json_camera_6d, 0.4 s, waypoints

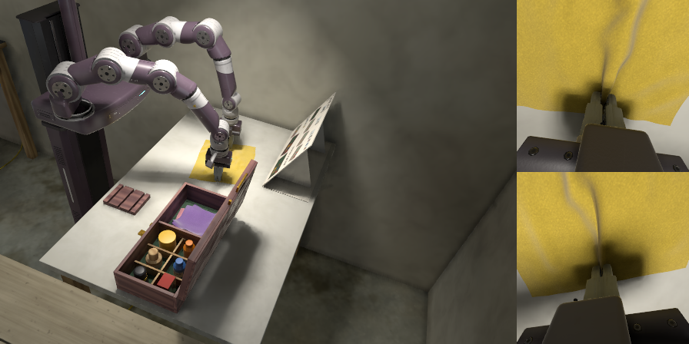R -160 19 1548, -10 75 66, 99 16 -3, 2. L -130 -120 1711, -10 75 66, -99 -16 3, 8. Base. Camera 1060, 11 -75 -66
{"right": {"position": [-0.160, 0.019, 1.548], "rotation": [0.130, -0.643, 0.754, 0.986, 0.161, -0.033], "gripper": 0.002}, "left": {"position": [-0.130, -0.120, 1.711], "rotation": [-0.133, 0.645, -0.752, -0.986, -0.165, 0.033], "gripper": 0.008}, "base": [0.000, 0.000, 0.000]}

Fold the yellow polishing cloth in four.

{"right": {"position": [-0.160, 0.020, 1.549], "rotation": [0.129, -0.645, 0.754, 0.987, 0.160, -0.032], "gripper": 0.005}, "left": {"position": [-0.131, -0.117, 1.714], "rotation": [-0.133, 0.643, -0.754, -0.986, -0.160, 0.037], "gripper": 0.007}, "base": [0.000, 0.000, 0.001]}
